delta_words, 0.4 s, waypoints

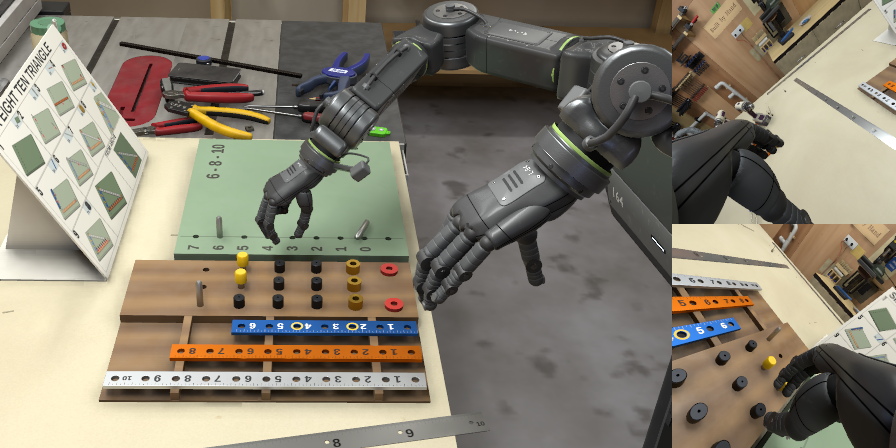R -52 738 1114, -1 100 -1, -94 -1 -33, 24, tips 12 21 105, 20 58 105, 5 58 105, -8 34 56, -18 32 50. L 137 435 593, 0 100 0, 98 0 18, 81, tips 13 10 103, 18 -89 104, 3 -90 105, -11 -90 102, -24 -88 86. Base. Camera 829, 2 54 84, 100 -3 0

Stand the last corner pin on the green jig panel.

R left 114 down 4 near 84 tipaway 1 cw 7 tipright 1 close 1t500499500m499501500r500501499l500500500 L right 0 B500500500
